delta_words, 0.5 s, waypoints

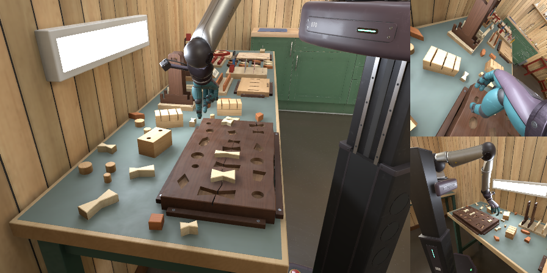R -15 346 911, 0 100 -1, 16 1 99, 38, tips 15 20 124, 23 73 126, 6 74 125, -10 40 66, -21 39 59. Base. Camera 429, 0 43 90, 100 1 0

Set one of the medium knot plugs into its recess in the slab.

R left 178 down 12 near 4 ccw 17 close 1t500500500i500500500m500500500r500500500l500500499
